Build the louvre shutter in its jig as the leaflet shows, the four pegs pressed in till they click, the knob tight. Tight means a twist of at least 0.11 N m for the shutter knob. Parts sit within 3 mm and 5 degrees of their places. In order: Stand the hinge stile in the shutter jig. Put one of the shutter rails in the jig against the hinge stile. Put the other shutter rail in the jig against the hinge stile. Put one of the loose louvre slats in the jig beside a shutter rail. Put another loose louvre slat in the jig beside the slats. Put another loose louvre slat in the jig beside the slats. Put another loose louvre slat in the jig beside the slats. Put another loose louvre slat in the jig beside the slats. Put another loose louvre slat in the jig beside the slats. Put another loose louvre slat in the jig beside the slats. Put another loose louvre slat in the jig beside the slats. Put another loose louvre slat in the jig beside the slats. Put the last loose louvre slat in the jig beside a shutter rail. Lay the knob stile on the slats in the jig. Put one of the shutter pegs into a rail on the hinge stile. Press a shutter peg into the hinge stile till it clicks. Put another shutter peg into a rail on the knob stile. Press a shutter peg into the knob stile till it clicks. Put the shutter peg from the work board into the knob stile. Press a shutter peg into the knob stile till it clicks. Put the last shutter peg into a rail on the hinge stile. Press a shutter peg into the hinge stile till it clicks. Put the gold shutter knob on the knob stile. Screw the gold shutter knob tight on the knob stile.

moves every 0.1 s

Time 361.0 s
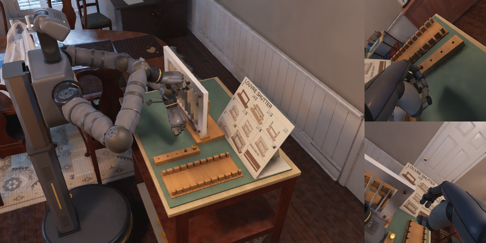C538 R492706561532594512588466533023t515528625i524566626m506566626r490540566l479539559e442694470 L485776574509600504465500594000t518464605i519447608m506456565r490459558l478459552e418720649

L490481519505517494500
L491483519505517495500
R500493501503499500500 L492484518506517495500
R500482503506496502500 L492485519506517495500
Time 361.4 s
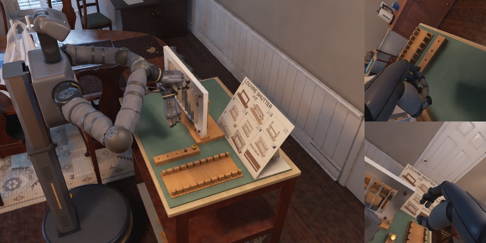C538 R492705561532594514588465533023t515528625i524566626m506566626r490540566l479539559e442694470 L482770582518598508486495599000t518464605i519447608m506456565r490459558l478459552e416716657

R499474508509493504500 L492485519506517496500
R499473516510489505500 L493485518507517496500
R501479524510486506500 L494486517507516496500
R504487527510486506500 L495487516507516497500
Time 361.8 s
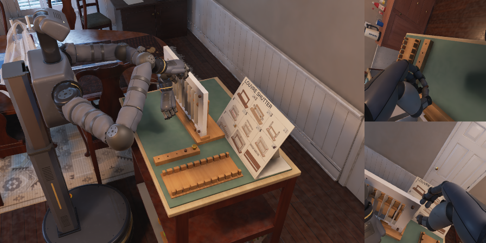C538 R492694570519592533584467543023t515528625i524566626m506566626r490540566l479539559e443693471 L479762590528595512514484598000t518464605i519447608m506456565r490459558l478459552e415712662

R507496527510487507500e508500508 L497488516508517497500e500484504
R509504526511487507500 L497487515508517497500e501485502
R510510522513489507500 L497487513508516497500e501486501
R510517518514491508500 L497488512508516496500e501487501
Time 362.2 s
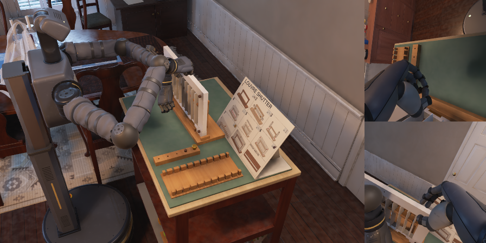C538 R494695580504588548579468552023t515528625i524566626m506566626r490540566l479539559e447694475 L478758596535592515534473590000t518464605i519447608m506456565r490459558l478459552e415706663

R509521514515493508500 L498489512509516496500e499489502
R507524512516494508500 L498489512509516496500
R504526510516495507500 L498490511508516497500
R501528508517496507500 L498490511508516497500
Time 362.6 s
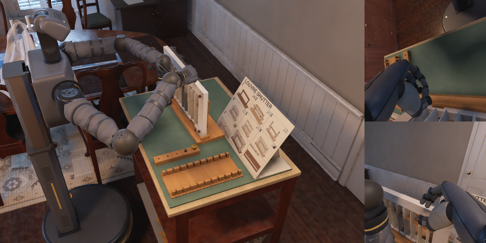C538 R497706587487572568578465552023t515528625i524566626m506566626r490540566l479539559e446701474 L477752602545588516554458573000t518464605i519447608m506456565r490459558l478459552e415701664

R498529506517497507500 L498491510508516496500
R495531504517498507500 L499491510508516495500
R492532504517499507500 L499491509508516495500
R489534505517499507500 L498492509507516496500
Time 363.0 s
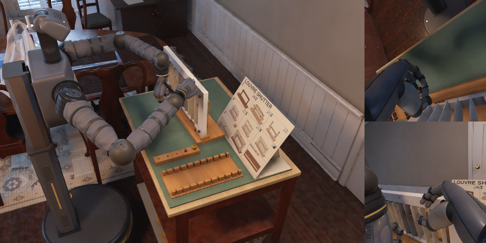C538 R494719589478551583581462545023t515528625i524566626m506566626r490540566l479539559e443711472 L477748606555582514566447552000t518464605i519447608m506456565r490459558l478459552e415698665

R487533505516499506500 L498493508507515496500
R486531505515500505500 L499495507506514496500e497490505
R485530505514500505500 L499496506505513496500
R482532506514500505500e476558511 L499497505505511497500
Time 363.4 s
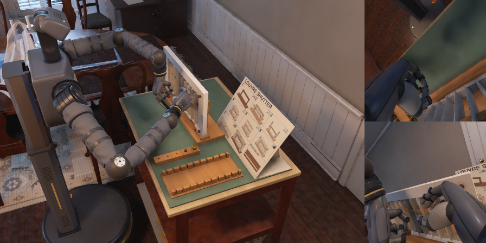C538 R488731592474529592584459536023t515528625i524566626m506566626r490540566l479539559e436731473 L477746609562578509572439533000t518464605i519447608m506456565r490459558l478459552e414694667

R479534507515500505500e467567518 L499498504504509498500
R479530509514500504500e462565524 L499498502502506498500
R481524511511501503500e465553527 L500499501501502499500
R487515509506500502500e477532520
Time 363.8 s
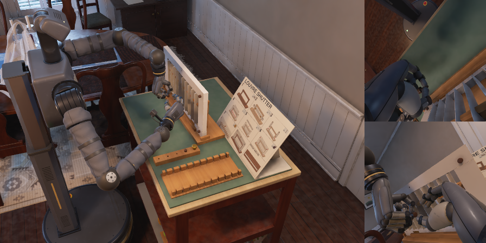C538 R479742596474510596587458528023t515528625i524566626m506566626r490540566l479539559e422756482 L477745609565576507573436526000t518464605i519447608m506456565r490459558l478459552e414693668

Re491513509
R500501501501500500500 L500500500
hold
hold
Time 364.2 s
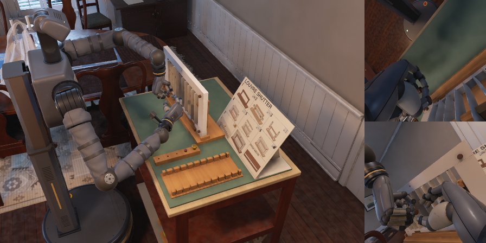C538 R479742596474509596587458527023t515528625i524566626m506566626r490540566l479539559e419761485 L477745609564576507573436526000t518464605i519447608m506456565r490459558l478459552e414694667

hold
hold
R498501502502501501500
R497502504505503501500
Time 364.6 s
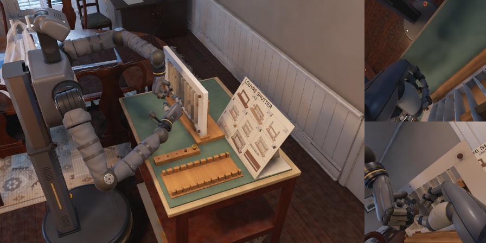C538 R479743596475507597587458525023t515528625i524566626m506566626r490540566l479539559e418761485 L477745609564576507573436526000t518464605i519447608m506456565r490459558l478459552e414693667

R496502505506504501500
R496502505506504501500
R497502505506504501500
R497502505506504501500
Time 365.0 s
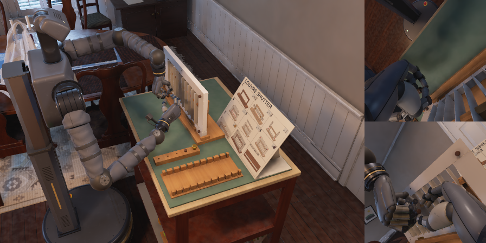C538 R477743599481497598589458516023t515528625i524566626m506566626r490540566l479539559e411769492 L477745609564576507573436526000t518464605i519447608m506456565r490459558l478459552e414693667

R498501507
R498500510
R498499510
R499499508 Lt500497500i500504498r500499499
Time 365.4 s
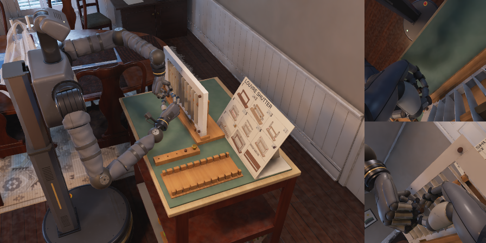C538 R477743602482496598589458514023t515528625i524566626m506566626r490540566l479539559e409771496 L477745609564576507573436526000t518464605i519447608m506456565r490459558l478459552e414694667

R499500506
R499500504
Lt501496499i501504498
R499499501
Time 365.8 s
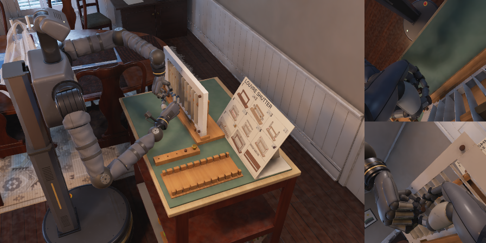C538 R476743604482496598589458514022t515528625i524566626m506566626r490540566l479539559e410772497 L477745609564576507573436526000t518463606i519448608m506456565r490458557l478459552e414693667

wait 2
Rt501499500
hold
Rt501505500i500494500m500495500
hold
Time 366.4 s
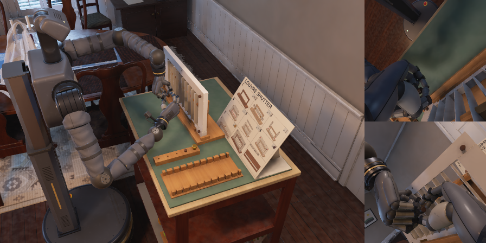C538 R476743604482496598589458514018t515530625i524563626m506563626r490540566l479539559e410772497 L477745609564576507573436526000t518463607i519448608m506456565r490458557l478459552e414693667

Rt501505500i500494500m500494500
Rt500505500i500495500m500494500
Rt500502499i500498499m500498499
Rt500507498i499496498m500497498r500500499l500501499
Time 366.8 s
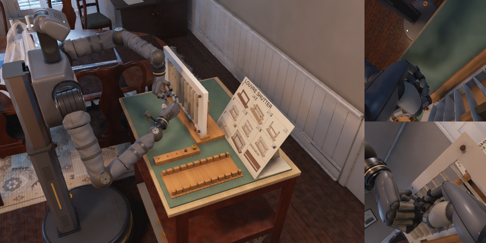C538 R476743604482496598589458514008t515535624i524558625m506559626r490540566l479539559e410772497 L477745609564576507573436526000t518463607i519448608m506456565r490458557l478459552e414694667

Rt501509497i499496498m500496497r500500497l501500497
Rt500504499i500498500m500498499
Rt500504499i500498500m500497499r500500497l501500497
R500500500t500506498i500497499r500500497
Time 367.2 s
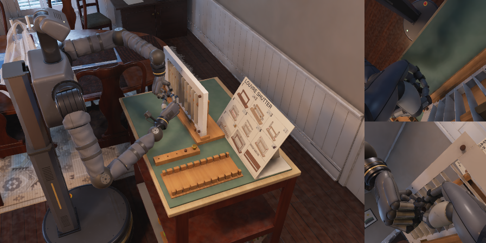C538 R476743604482496598589458514006t515536624i524557625m506559625r490540562l479539556e410772497 L477745609564576507573436526000t518463607i519448608m506456565r490458557l478459552e414694667

Ri499497499m500496499l500500498
Rt501508498i499496499m500495498r500500497l500501498
R500500500l500501498
Rr500501497l500501498
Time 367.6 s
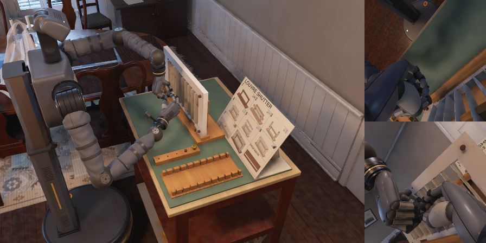C538 R476743604482496598589458514005t515537624i523556625m506558625r490540559l479540553e410772497 L477745609564576507573436526000t518463607i519448608m506456565r490458557l478459552e414694667

Rl500501498
Rt500508497r500501498 Lt500498499i500502499
R500500499t500509497r500501498l500501499 L500500500t500500499i500501500
R500500499501501500500i499496498l500501499 Lt500502500i500498500
Rm499495498r500501499 Lt500503500i500497500
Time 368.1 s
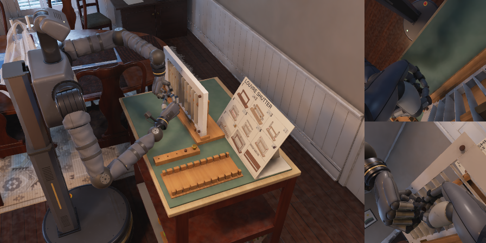C538 R476743604483495598590458514005t515537624i523556625m506558625r490541557l478541551e409772498 L477745609564576507573436526000t518464606i519447608m506456565r490458557l478459552e414694667

Rt501509497r499502499 L498498501t500505502i500496500
Rm500494498 L494494504t500508500i499490500m500501502r500500502l500500502
R501501497498497498500 L489488507t500508500i499489500m500501505
R502503491494491494500t501510497i499495499 L484482509t500504499i499491500m500500506r500502506l501502505
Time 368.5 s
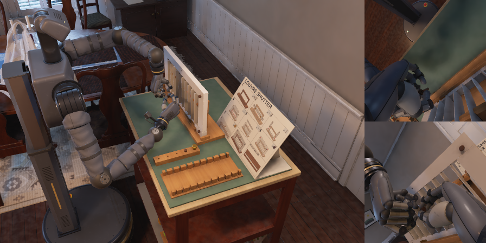C538 R477743603481496598589457515005t515537624i523556625m506558625r490543556l478542551e410772497 L474743611564576507573436526010t518472607i519438608m506456567r490458559l478459553e412692670

R502506486490488492500 L485483509498496500500i499496500m500500506r500501504
R501510486489488491500i499495498 L492491505496489500500m500500505r500500504l500500503
R501510491491491493500 L497497501496488500500r500500502l500500502
R501505496496495497500 L499500500498493500500r500500502l500500502
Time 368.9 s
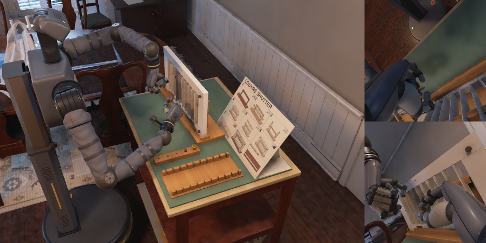C538 R477747598466513593579450535005t516537624i523556625m507558625r490543556l478542551e418765491 L470738613564576511569437537013t518473606i518434608m506457574r490459564l478460558e410691674

R500501499 L500500500499498500500r500500502
Lr500500502
hold
Lr500501501
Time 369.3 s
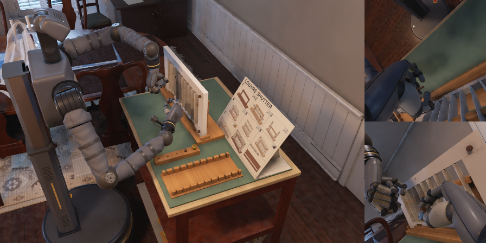C538 R477748598465513593578450537005t516537624i523556625m507558625r490543556l478542551e418765491 L470738613564576511568438539013t518473606i518434608m506457574r490459566l478461559e410691675

hold
Lt500503504i499496505
Lt500513514i497484515
Lt500525517i497470516
Lt499533512i499467508
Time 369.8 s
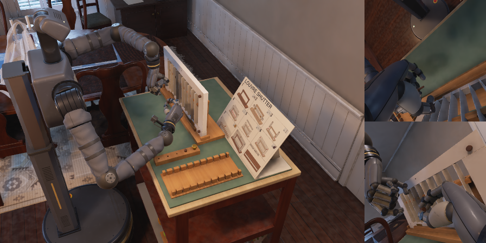C538 R477748598465513593578450537005t516537624i523556625m507558625r490543556l478542551e418765491 L470738613564576511568438539034t518485620i515416623m506457574r490460566l478461559e410691675

Lt500526504i501479501
Lt498514500i501490499
Lt498506499
hold
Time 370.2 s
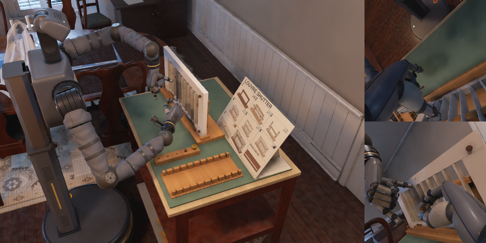C538 R477748598465513593578450537005t516537624i523556625m507558625r490543556l478542551e418765491 L470738613564576511568438539070t516511624i515395624m506457574r490460566l478461559e410691675

R499501500499499499500 L500500500499499500500t499493501i500504501
R497509499494496496500 L499499500497493499500t500488501i500511501
R495519498489492493500 L498497501495486499500t500487501i500512501e496497506
R492525499487491491500 L499497502494482499500t500488500i500509500
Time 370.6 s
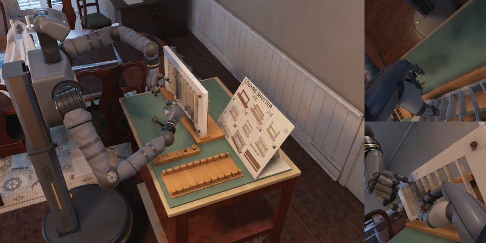C538 R476751597462520590575449543005t516537624i523556625m507558625r490543556l478542551e421762489 L470738613563576514564438545057t515502625i515404626m506457574r490460566l478461559e409691676

R488527503486491491500 L499496503494481499500t500489500i500509499
R484527508485492491500 L499496502494482499500t500488500i500510500
R481527511485493490500 L499496503494482499500t500488500i500510500
R479524514485494490500 L500496504494482499500t500489500i500512500
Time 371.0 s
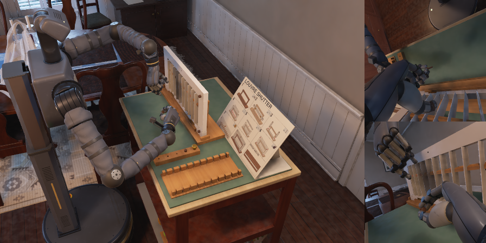C538 R468765599455547576559451564005t516537624i523556625m507558625r490543556l478542551e426758487 L469736615558577525545443569034t515487625i515418626m506457574r490460566l478461559e407691678

R477521518485495489500 L500495504494482498500t500491500i500511500
R475517521485496489500 L500495504494482498500t500501500i500502500
R475514523486497488500 L500494505494482499500t500495499i500506499m500500498r500500498l501500499e495495506
R475509524486498487500 L500494505494482499500t500497500i500503500m499500500r500500499l501500501
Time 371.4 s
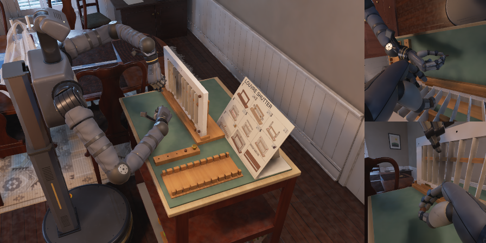C538 R458774608461569561547458578005t516537624i523556625m507558625r490543556l478542551e433753488 L469734617552579534523449583024t515481625i515426626m506457574r490460566l478461559e405690681

R475504524486499487500t499510497m499494497 L501494506494482499500t500496499i500506499l501500500
R476500525487499486500 L501494507494482499500t500499500i500501500m500500501r500500501l500500501
R477497526488500486500 L501493507494482499500t500498500i500503500
R480494527489501485500 L501492508495482499500t500494499i500506499m500500498r500499498l500500498
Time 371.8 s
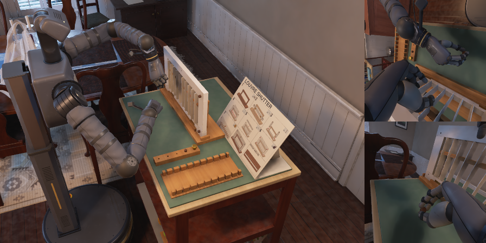C538 R448776618475586545538465586005t515537624i523556624m506558625r490543556l478542551e439752496 L469732620543581539498457590018t515477624i516431625m506457574r490460566l479461559e403689684

R482491527490501484500 L502492509495482499500t500499500i500501500m500500501r500499500l500501500
R483488527490502483500 L502492509494482499500t499502500i499497500r500500501l500500501
R484486527491502483500 L503492510494482499500l500500501e494495506
R486485526493503483500 L503491511494482499500e494492505
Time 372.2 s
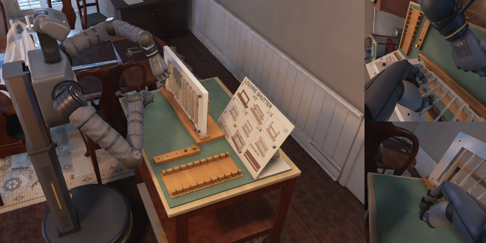C538 R441771629498594533532469590005t515537624i523556624m506558625r490543556l478542551e441759515 L470728624533584543473465590018t515476624i515431625m506457574r490460566l478461560e401687686

R487484526494503482500 L503490512494482498500i500499500
R488482525495503481500 L502491512494482498500
R490480525496503481500 L502490513494482499500
R493480525497503482500 L503490514494482499500
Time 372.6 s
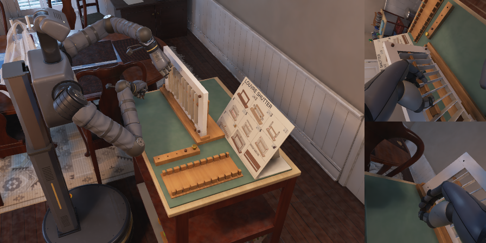C538 R437763639526593526527467590005t515537624i523556624m506558625r490543556l478542551e441759535 L471724630523588542449474582019t515477624i515430625m506457575r490460566l478461559e398685689

R495480524498503482500 L503490514494482499500
R496480524500503481500 L503490515494482499500
R497479523501503481500 L504489516494482499500
R500479522502502482500e502487528 L503489516493482499500
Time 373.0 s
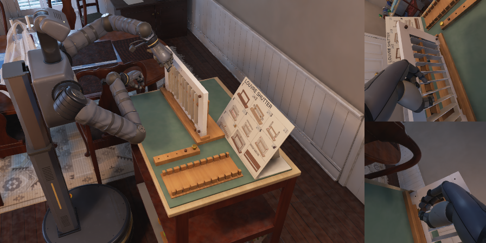C538 R436754650551582523522461589005t515537624i523556624m506558625r490543556l478542551e441756551 L472720636513591539428482567019t515477624i515430625m506457575r490460566l478461559e395684691

R502480522503502482500e503486524 L503490516493483498500
R504480522505502482500 L503490517493483498500
R505480522506501482500 L503490518493482498500
R507480521506501482500e506485514 L502491519493482498500
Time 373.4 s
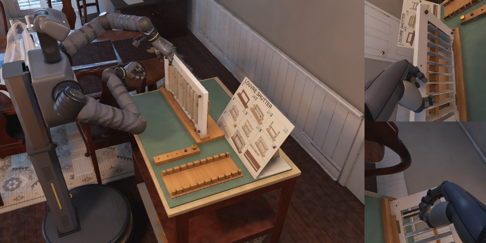C538 R439745660572564527512451586005t515537624i523556624m506558625r490543556l478542551e442750561 L473716643506595531412490547019t515477624i515430625m506457575r490460566l478461559e392683694

R510481520507500482500e508482512 L502491518494483498500
R512482520508500483500e507485508 L502491519494483498500
R514482520508499483500e505488507 L502492520493482499500
R516482520509498483500e505489505 L502493521493482499500
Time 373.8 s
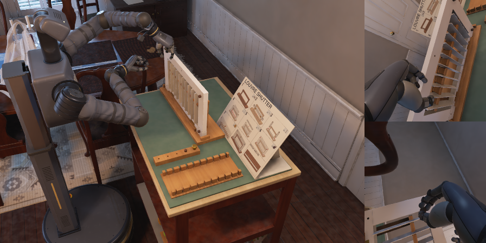C538 R444735669586540532498440580005t515537624i523556624m506558625r490543556l478542551e444744565 L473712651501598522403496523019t515477624i515430625m506457575r490460566l478461559e388682696

R519484519509498484500e505490503 L502494521493482498500
R524485519510498484500e505490503 L501494522493483498500
R527487520510497485500e505490503 L501495523494483498500
R526491517508497488500e504491503 L501496524494482498500
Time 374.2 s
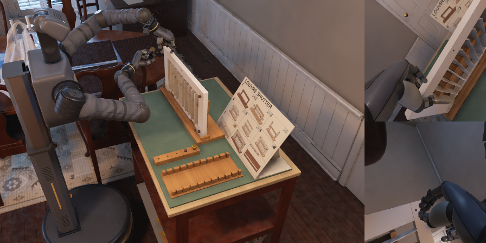C538 R454728678591514539481431570005t515537624i523556624m506558625r490543556l478542551e446739567 L473710661500599512400500496019t515477624i515430625m506457575r490460566l478461559e385682699

R523495513505497491500e503492503 L501497525494482499500
R514498507503498495500 L501499526495482499500
L501500525495482499500
L501502519496485499500e496498502
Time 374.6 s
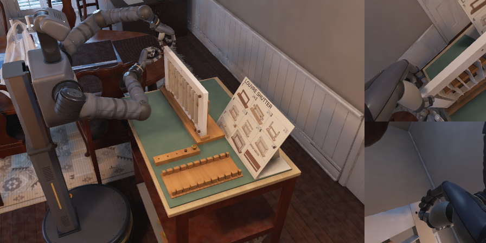C538 R460726682591504542473430566005t515537624i523556624m506558625r490543556l478542551e447737568 L474709672500600503405501469019t515477624i515430625m506457575r490460566l478461559e382683701

L500503512497489500500
L500502505499494500500
hold
L500500500500500500500
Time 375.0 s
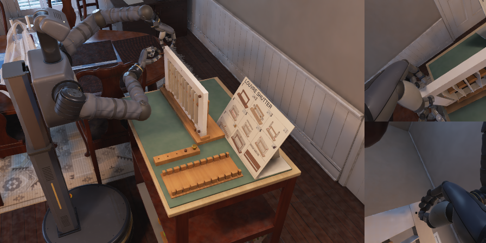C538 R460726682591504542473430566005t515537624i523556624m506558625r490543556l478542551e447737568 L474710675500600500409500459019t515477624i515430625m506457575r490460566l478461559e382682701

L500500500
L500501500
L498508498
L496515498
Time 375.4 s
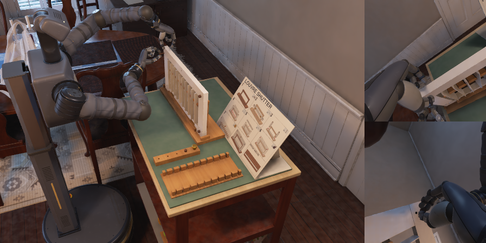C538 R460726682591504542473430566005t515537624i523556624m506558625r490543556l478542551e447737568 L474712674500600500408500460019t515477624i515430625m506457575r490460566l478461559e381683701

L498517499
L500515500499500500500
L502514501
L503519501
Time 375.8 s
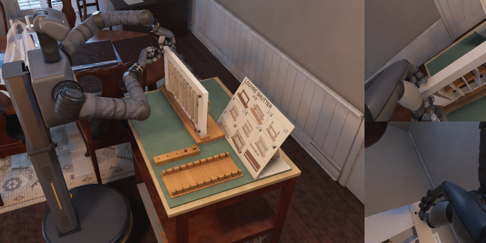C538 R460726681591504542473429566005t515537624i523556624m506558625r490543556l478542551e447737568 L474716674502600500409502459018t515477624i515431624m506457575r490460566l478461559e381686702

L503519501
L502519501i500497502
hold
hold
